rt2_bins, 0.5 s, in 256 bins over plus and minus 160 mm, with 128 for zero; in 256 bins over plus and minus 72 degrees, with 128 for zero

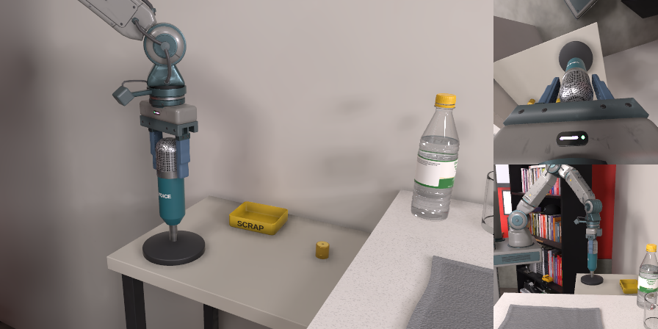R 397 -357 976, 0 0 -100, 56 83 0, 62. Camera -397 -623 1260, 94 14 -32, 15 -99 1

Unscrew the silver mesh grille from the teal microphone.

0 128 128 128 128 128 128 139
